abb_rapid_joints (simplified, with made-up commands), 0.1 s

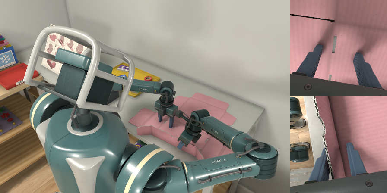R joints 93 41 -107 108 -84 57 -32, 427 -91 39, 1 34 -94, 100 8 4, 29. L joints 78 19 -87 78 -101 87 58, 516 65 15, 0 0 -100, -1 -100 0, 56. Torso joints 328. Base. Camera -253 -480 882, 60 53 -60, 65 -76 -2
T_ROB_R: MoveAbsJ [93.4,41.4,-107.0,108.5,-83.6,57.2,-31.7], v10, fine, tool0;
T_ROB_R: g_MoveTo 28.8;
T_ROB_L: MoveAbsJ [78.1,19.0,-86.9,77.6,-100.9,86.6,58.2], v10, fine, tool0;
T_ROB_L: g_MoveTo 56.3;
Set_torso [328.5];
Set_base [0.0,0.0,0.0];

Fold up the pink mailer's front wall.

T_ROB_R: MoveAbsJ [93.3,41.5,-107.1,108.3,-83.5,56.9,-32.2], v20, fine, tool0;
T_ROB_R: g_MoveTo 0.3;
T_ROB_L: MoveAbsJ [78.5,18.9,-86.6,76.4,-100.3,87.1,58.0], v50, fine, tool0;
T_ROB_L: g_MoveTo 56.4;
Set_base [0.1,0.0,0.0];
